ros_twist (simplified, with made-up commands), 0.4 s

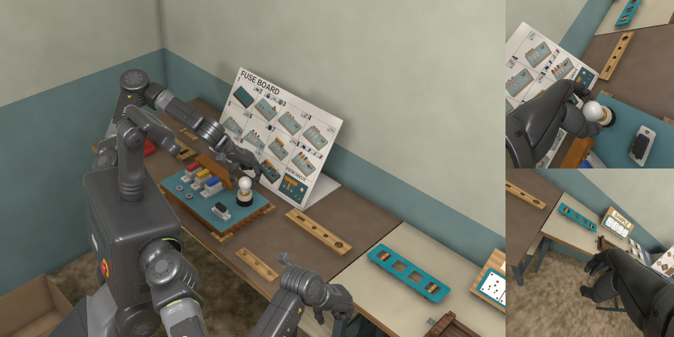R 360 -416 172, 0 0 -100, 100 0 0, 28, tips 15 25 125, 24 68 125, 7 68 125, -10 41 66, -21 39 59. L 443 180 133, -1 0 -100, -95 32 1, 53, tips 15 -12 125, 23 -81 126, 6 -81 125, -10 -41 66, -21 -39 60. Base. Camera -204 -1044 1272, 38 69 -62, 88 -48 1

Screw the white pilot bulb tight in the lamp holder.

right_twist: {linear: {x: 0.000, y: 0.000, z: 0.000}, angular: {x: 0.00, y: 0.00, z: 0.00}}
right_gripper: {position: 0.028}
right_thumb: {thumb_x: 0.000, thumb_y: 0.000, thumb_z: 0.000}
right_index: {index_x: 0.000, index_y: 0.000, index_z: 0.000}
right_middle: {middle_x: 0.000, middle_y: 0.000, middle_z: 0.000}
right_ring: {ring_x: 0.000, ring_y: 0.000, ring_z: 0.000}
right_little: {little_x: 0.000, little_y: 0.000, little_z: 0.000}
left_twist: {linear: {x: 0.000, y: -0.001, z: 0.000}, angular: {x: 0.00, y: 0.02, z: 1.97}}
left_gripper: {position: 0.053}
left_thumb: {thumb_x: 0.000, thumb_y: 0.000, thumb_z: 0.000}
left_index: {index_x: 0.000, index_y: 0.000, index_z: 0.000}
left_middle: {middle_x: 0.000, middle_y: 0.000, middle_z: 0.000}
left_ring: {ring_x: 0.000, ring_y: 0.000, ring_z: 0.000}
left_little: {little_x: 0.000, little_y: 0.000, little_z: 0.000}
cmd_vel: {linear: {x: 0.000, y: 0.000}, angular: {z: 0.000}}
